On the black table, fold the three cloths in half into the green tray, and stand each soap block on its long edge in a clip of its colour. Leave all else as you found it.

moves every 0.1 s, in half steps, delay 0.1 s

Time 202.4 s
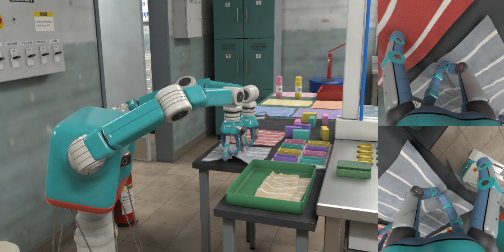C514 R539618616500600500408500540000t500488621i579500620m500502620r421500620e487561565 L559624666499600500592501460000t500511625i580500620m500498626r419500619e497571702

L500486500
L500484500
L498484501
L497482499
L500482500
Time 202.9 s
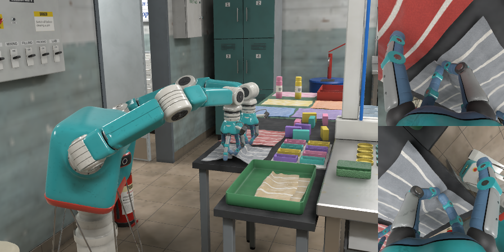C514 R539618616500600500408500540000t500488621i579500620m500502620r421500620e487561565 L559622666499600500592501460000t500511625i579500620m500498626r419500619e497570701

L500482500
L500484500
L498486501
L498490501
hold
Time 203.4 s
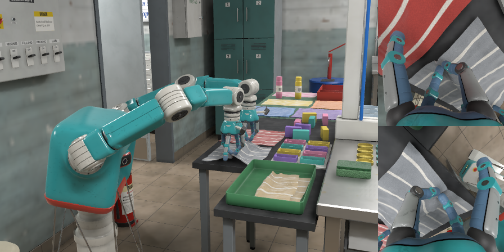C514 R539618616500600500408500540000t500488621i579500620m500502620r421500620e487561565 L560618666499600500592501460000t500511625i579500620m500498626r419500619e497569700

L500496500
hold
hold
hold
R498492501 L497492499501500497500
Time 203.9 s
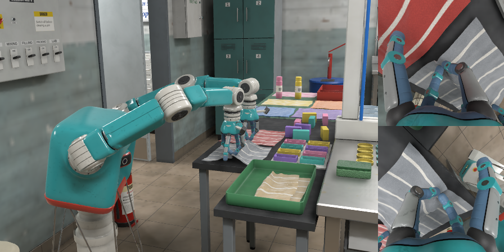C514 R539618616500600500408500540000t500488621i579500620m500502620r421500620e487561565 L560617666499600500592501460000t500511625i579500620m500498626r419500619e497569700

R498486501499500498500 L497484499
R497474499498500496500 L498474501499500498500
R497466499498500496500 L498468501498500496500
R500462500498500496500 L500464500498500496500
R498462501498498496500 L499462498498500496500
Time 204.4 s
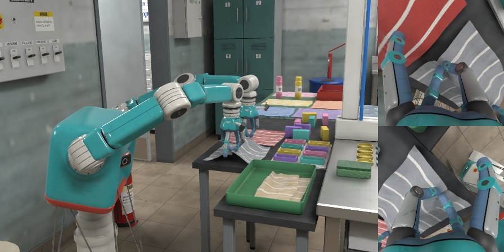C514 R539614616502600499408502540000t500488621i579500620m500502620r421500620e486559566 L560613666501600500592499460000t500511625i579500620m500498626r419500619e496567700

R497464499498498495500 L499464498498500495500
R499462498498500495500 L500462500498500495500
R500458500497500493500 L500458500497500493500
R500456500497500493500 L499458498497500493500
R497454499496500491500 L500456500497500493500
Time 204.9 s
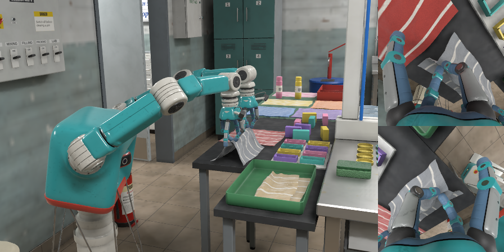C514 R539604616506600497408507539000t500488621i579500620m500502620r421500620e484555567 L560604666506600498592493461000t500511625i579500620m500498626r419500619e494563700

R499454498496500491500 L502452499496500491500
R503454497495500489500 L500452496495498489500
R507456495495498489500 L501454493496496486500
R512458488496494486500 L500460489496494486500
R518464481496490486500 L500464485496492486500
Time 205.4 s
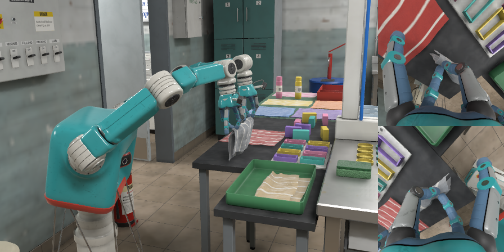C514 R540592615515599493409517538000t500488621i579500620m500502620r421500620e480550569 L561592665516599494591483462000t500511625i579500620m500498626r419500619e491558700

R522468475497486484500 L500468480495488485500
R524470474497484484500 L499472478497486484500
R527474471497484484500 L499474477497484484500
R528480470497484484500 L498480475497484484500
R528484470497484484500 L498484475495484485500
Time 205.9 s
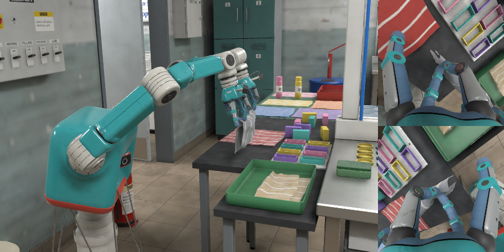C514 R547584609530595493409531526000t500488621i579500620m500502620r421500620e478547564 L562584659530595494591469473000t500511625i579500620m500498626r419500619e488553701

R528484470498484486500 L498484475496484486500
R528486470498484486500 L498484475498484486500e486480489
R529488467498484486500 L497488473498484486500e485480487
R528486468496484486500 L496486476498484486500
R526488474496484486500 L497488479496484486500
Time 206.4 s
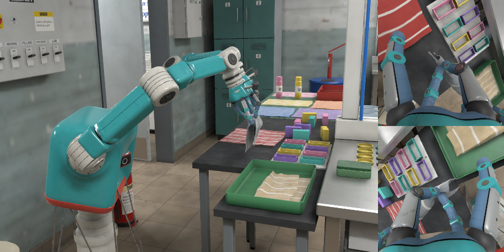C514 R556581600544590497411544512000t500488621i579500620m500502619r421500620e478546556 L562581652543590497589456488000t500511625i579500620m500498626r419500619e484548699

R523488477499486487500 L498488481497486488500
R517488479500488489500 L498490481498488490500
R514490483499492492500 L498490486499492492500
R510492489498494495500 L498492490499494494500
R508494492498496496500 L498494495500496496500
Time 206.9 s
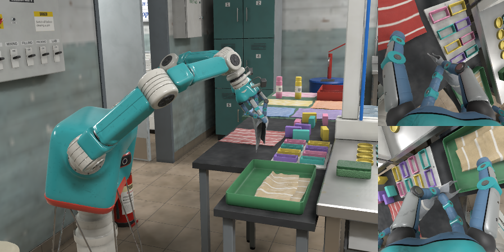C514 R562579594553585501415553500000t500488621i579500620m500502619r421500620e478547550 L562578647553585500585447500000t500511625i579500620m500498626r419500619e482545696

R504496494501496497500 L498496495499496498500
hold
hold
R498496501
Re496494506
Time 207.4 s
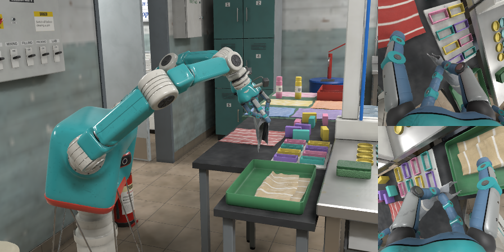C514 R563578593554584502416554498000t500488621i579500620m500502619r421500620e478547548 L562578646554584502584446503000t500511625i579500620m500498626r419500619e482545695

hold
hold
hold
hold
hold
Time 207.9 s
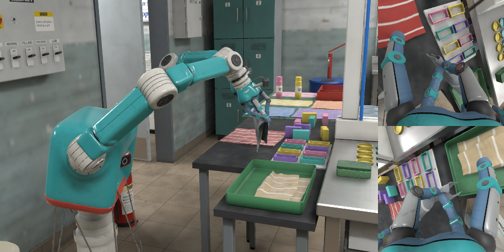C514 R563578592554584502416554498000t500488621i579500620m500502619r421500620e477546549 L562578646554584502584446503000t500511625i579500620m500498626r419500619e482545695

hold
hold
hold
hold
hold
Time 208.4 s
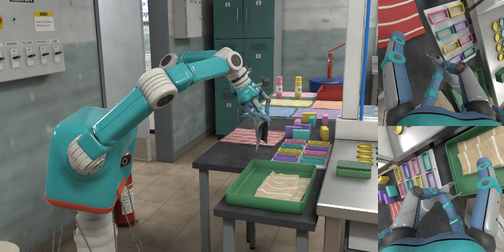C514 R563578593554584502416554498000t500488621i579500620m500502619r421500620e477546549 L562578646554584502584446503000t500511625i579500620m500498626r419500619e482545695

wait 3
B500500499
B503500492
B508500478
R499498498 L499498498 B513499461
R498498496 L500498496 B518498449
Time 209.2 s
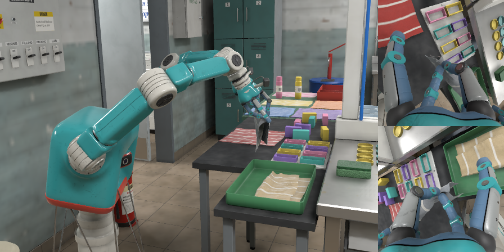C514 R564578589554584500416554500000t500488621i579500620m500502619r421500620e477546547 L564578643554584500584446500000t500511625i579500620m500498626r419500619e485545693

R500498496 L500498496 B522495443
L501500497 B525493441
B526491446
B525488455
B522486461
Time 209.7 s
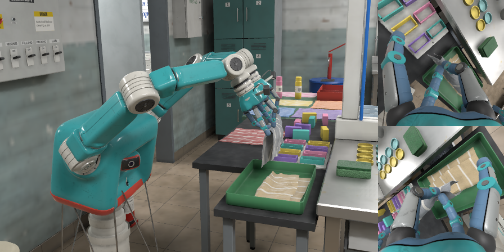C514 R560578547553584486419555522000t500488621i579500620m500502619r421500620e465546531 L575578599552584486581446478000t500511625i579500620m500498626r419500619e512545669

B519483471
B514481483
B509479497
R496494506 L496494506 B504478509
R498494505
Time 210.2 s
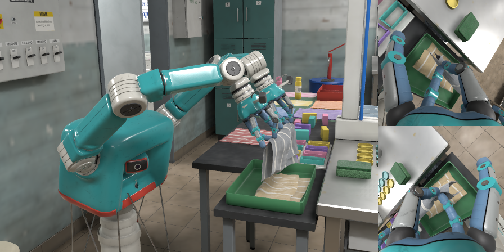C514 R556578523550584478423554535000t500488621i579500620m500502619r421500620e459546522 L579578572549584478577446465000t500511625i579500620m500498626r419500619e528545651

L500496504
hold
hold
hold
hold
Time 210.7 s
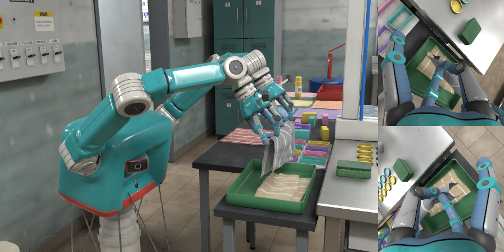C514 R558578527550584479423554533000t500488621i579500620m500502619r421500620e462546523 L579578576550584479578446467000t500511625i579500620m500498626r419500619e527545654

hold
hold
hold
B500500500
hold
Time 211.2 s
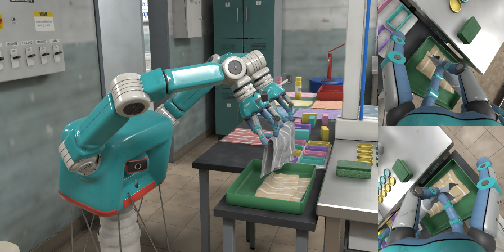C514 R558578526550584479423554533000t500488621i579500620m500502619r421500620e461546523 L579578575550584479577446467000t500511625i579500620m500498626r419500619e527545653

hold
R504498500 L503498501
R510502498 L508502499
R517506495499500498500 L511506495499500498500
R524508490498500496500 L516508493498500496500
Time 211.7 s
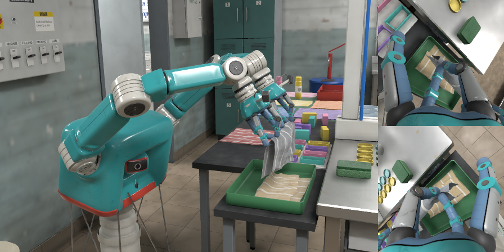C514 R558578525550584479423554533000t500488621i579500620m500502619r421500620e462547523 L580578575550584479577446467000t500511625i579500620m500498626r419500619e527545653

R529512487498500496500 L523510492498500496500
R531512486498500496500 L524512490498500495500
R531512486498500496500 L521512489
R531510486498500495500 L521512489498500496500
R527514486 L519512489498500496500
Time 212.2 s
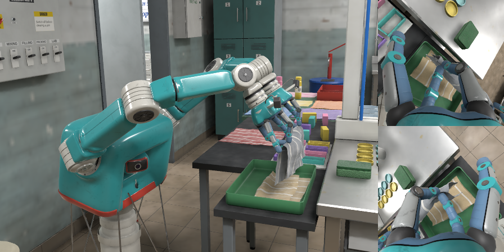C514 R567582522552582478424557532000t500488621i579500620m500502619r421500620e468552526 L586582572552582478576443468000t500511625i579500620m500498626r419500619e529549650

R519514489 L515516494
R515516494499500498500 L511518495499500498500
R509518496 L507518495
R503522497 L503520497
R499522498 L499522498
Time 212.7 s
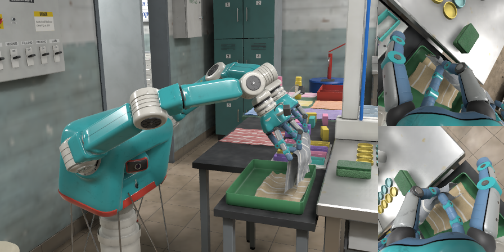C514 R572587519554581477426559532000t500488621i579500620m500502619r421500620e472557527 L590587570554581477574441468000t500511625i579500620m500498626r419500619e530552647

R493516503501500502500 L496516502501502502500
R486510504 L493510503
R484506507501500502500 L492506506501500502500
R482506508502500504500 L489506505501500502500
R482506508 L489506505502500504500
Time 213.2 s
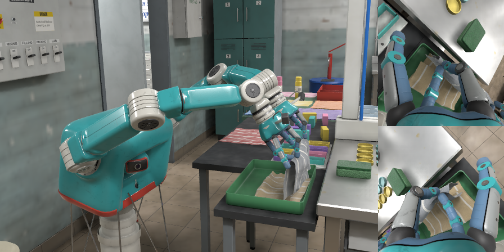C514 R571592520553582477425558532000t500488621i579500620m500502619r421500620e471557524 L590592570553582477575442467000t500511625i579500620m500498626r419500619e532553648

R482506508502500504500 L489504505
R484504507 L489504505501500502500
R484504507501500502500 L492502506501500502500
R485502506501500502500 L491502504
R489500505 L493502503501500502500
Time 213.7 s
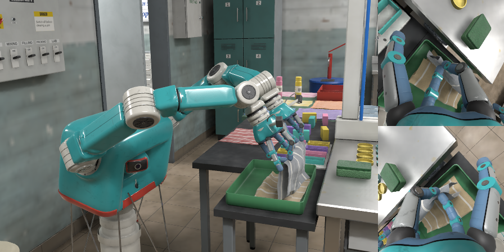C514 R566595522551583478423555533000t500488621i579500620m500502619r421500620e468555522 L587594571551583478576444467000t500511625i579500620m500498626r419500619e532553650

R493500503 L495500502
R495500502 L496500502
hold
hold
R498496501
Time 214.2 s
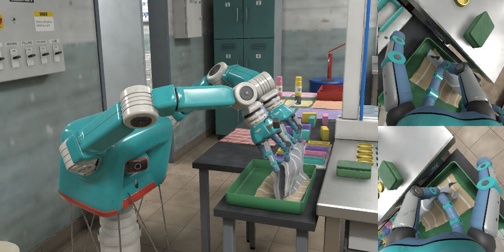C514 R565595522550584478423555533000t500488621i579500620m500502619r421500620e467554521 L586595572550584478577445467000t500511625i579500620m500498626r419500619e532552650

hold
hold
hold
hold
hold
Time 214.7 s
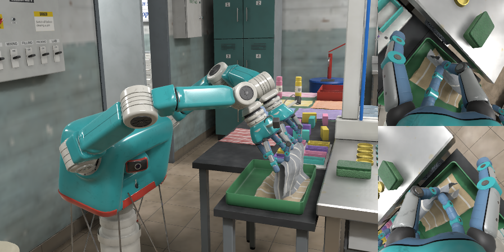C514 R565595522550584478423555533000t500488621i579500620m500502619r421500620e467554521 L586595572550584478577445467000t500511625i579500620m500498626r419500619e532552650

hold
hold
hold
hold
R500494500 L496496502
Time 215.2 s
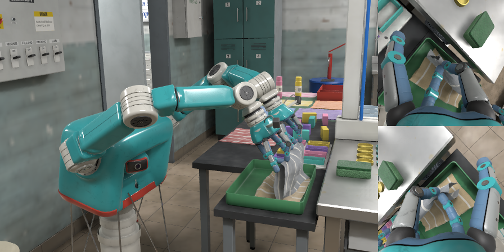C514 R565595522550584478423555533000t500488621i579500620m500502619r421500620e467554521 L586595572550584478577445467000t500511625i579500620m500498626r419500619e532552650

R504492498499500498500 L495494502499500498500
R508490499498500496500 L493494503498500495500
R512488497497500493500 L493494503497500493500
R515486495497500493500 L491494504497500493500
R515484494497500493500 L488492503497500493500
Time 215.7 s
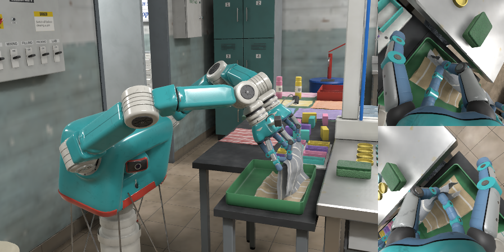C514 R567594522553582478425557532000t500488621i579500620m500502619r421500620e467554521 L585595572553582477575442467000t500511625i579500620m500498626r419500619e532551652

R517488495497500493500 L488492503497500493500
R518490496497500493500 L490494502497500493500
R520496496497500493500 L490496502498500495500
R517498495497500493500 L490498502498500495500
R511504495 L495500502
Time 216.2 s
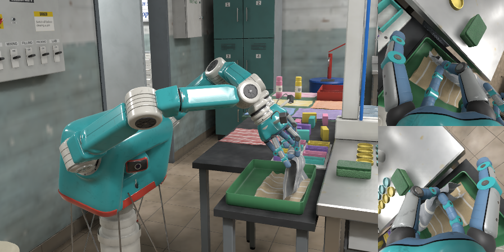C514 R572592520558578475428563531000t500488621i579500620m500502619r421500620e470556523 L583594573558578475571437469000t500511625i579500620m500498626r419500619e530548655

R504508498 L498502501
R495512502501500502500 L502506499501500502500
R486510504502500505500 L506506499502500505500
R482510504502500505500 L510506498502500505500
R483510505502500505500 L512506497502500505500
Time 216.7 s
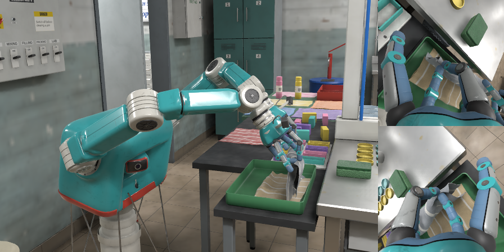C514 R573595520558578475428563531000t500488621i579500620m500502619r421500620e470557523 L583596573558578475571437469000t500511625i579500620m500498626r419500619e531549655

R483508505502500505500 L514506496502500505500
R485506505502500505500 L514506496502500505500
R488504503502500505500 L512504497502500504500
R490502502 L507502497501500502500
R493502503501500502500 L505498498501500502500
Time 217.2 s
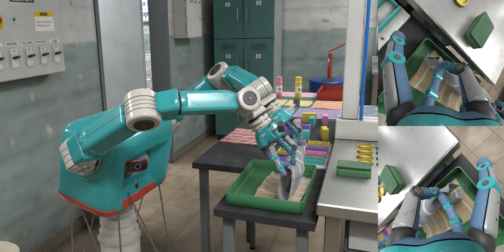C514 R569598521554581477425558532000t500488621i579500620m500502619r421500620e469557521 L587598571554581477574442468000t500511625i579500620m500498626r419500619e533552651

L502498499
L500498500
hold
hold
hold
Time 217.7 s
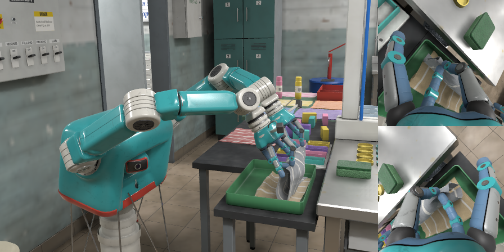C514 R568598521553582477425558532000t500488621i579500620m500502619r421500620e468557521 L588598571553582477575442467000t500511625i579500620m500498626r419500619e533554650

hold
hold
hold
L500496500
R498498501 L504494498
L507492497
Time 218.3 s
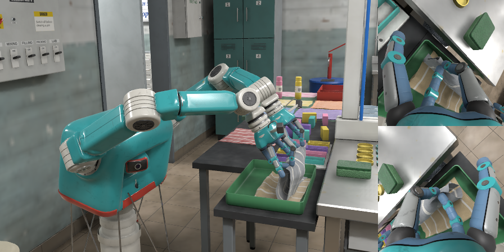C514 R568598521553582477425558532000t500488621i579500620m500502619r421500620e468557521 L588598571553582477575442467000t500511625i579500620m500498626r419500619e533554650

R498498501499500498500 L509492496499500498500
R498498501 L512494497
R498498501499500498500 L512494497
R498500501 L511498495499500498500
L508500494
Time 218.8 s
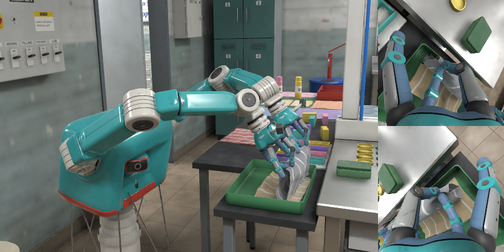C514 R568599521554581477425559532000t500488621i579500620m500502619r421500620e468556520 L591597570554581477575442468000t500511625i579500620m500498626r419500619e533555648

R498500501 L507500497
R498500501 L505500498
L504500498
hold
hold
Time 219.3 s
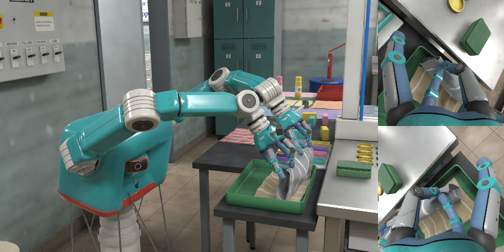C514 R568600521554581477425559532000t500488621i579500620m500502619r421500620e468557520 L593598569554581477574441468000t500511625i579500620m500498626r419500619e533557646

hold
R498498501
hold
hold
R496498502 L498498501
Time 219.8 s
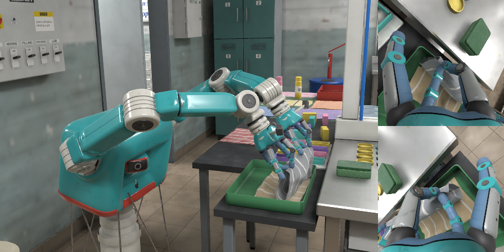C514 R568600521554581477425559532000t500488621i579500620m500502619r421500620e468557520 L593598569554581477574441468000t500511625i579500620m500498626r419500619e533557646

L496502502
R495500502501500502500 L495506502501500502500
R491504504 L493508505500500504500
R485506506502500504500 L491508504500500504500
R484506507 L489508505502500504500
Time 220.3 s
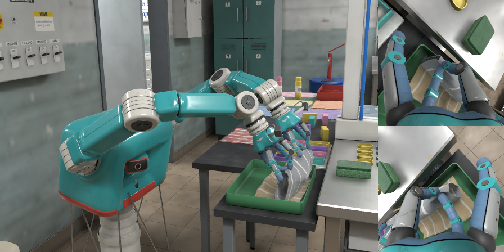C514 R567601521553582477425557532000t500488621i579500620m500502619r421500620e468556520 L592601569552582477575443468000t500511625i579500620m500498626r419500619e534557647

R482506510502500504500e494490501 L487508506
R482508508502500505500 L487510506502500504500
R480508509502500505500 L485510506502500505500
R480510509503500507500 L484512507503500507500
R480512509503500507500 L482512508503500507500
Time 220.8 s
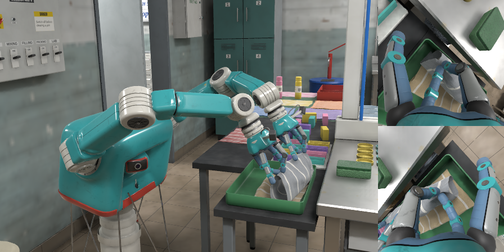C514 R562604524549585479422553533000t500488621i579500620m500502619r421500620e466555519 L589604570549584479577446467000t500511625i579500620m500498626r419500619e534557648

R480512509503500507500 L481512511504500509500
R480512509504500509500 L481512511504500509500
R480512509504500509500 L482512508504500509500
R482514508504500509500 L484512507504500509500
R484512507503500507500 L484512507503500507500
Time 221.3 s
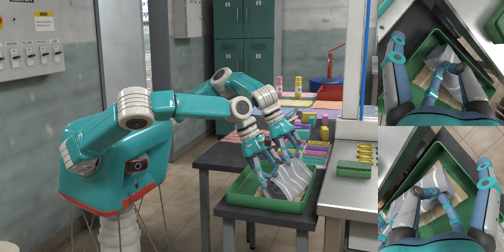C514 R557608526542589482418546535000t500488621i579500620m500502619r421500620e465555517 L584608573542589482582454465000t500511625i579500620m500498626r419500619e535557650

R487508506501500506500 L485510506502500505500
R489506505501500506500 L489506505502500505500e497498499
R491504504 L493502503
R495502502501500502500 L495500502501500502500
hold
